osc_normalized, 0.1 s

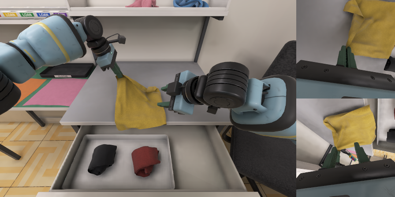R 560 -52 246, 59 48 -65, -80 25 -54, 47. L 733 132 231, 16 -33 -93, -99 -3 -16, 2. Base. Head 0 42. Camera 242 0 524, 74 0 -67, 0 -100 0

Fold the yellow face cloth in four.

[-0.051, 0.082, -0.026, -0.084, -0.072, 0.014, 0.09, 0.006, 0.003, 0.004, 0.000, 0.000, 0.000, 1.00, 0.000, 0.000, 0.000, 0.000, 0.000]
